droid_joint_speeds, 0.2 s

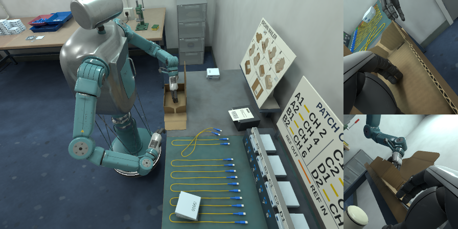R joints -13 49 -4 87 140 -69 -115, 324 -285 791, 24 66 -71, 23 67 70, 52, tips 15 13 124, 21 80 125, 4 80 125. L joints 45 31 -61 110 59 -64 -25, 398 33 816, 7 0 -100, -9 100 -1, 80, tips 15 1 124, 21 -94 125, 4 -94 125. Torso joints 292. Base. Camera 456 -878 1621, -7 68 -73, 100 2 -7

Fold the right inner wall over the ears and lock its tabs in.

[0.53, -0.56, -0.29, -1.09, -0.11, -0.63, -0.52, 0.45, 0.000, 0.000, 0.000, 0.000, 0.000, 0.000, 0.000, 0.000, 0.000, 0.00, 0.00, 0.00, 0.01, -0.01, 0.00, 0.01, 0.19, 0.000, 0.000, 0.000, 0.000, 0.000, 0.000, 0.000, 0.000, 0.000, 0.000, 0.000, 0.000, 0.00]
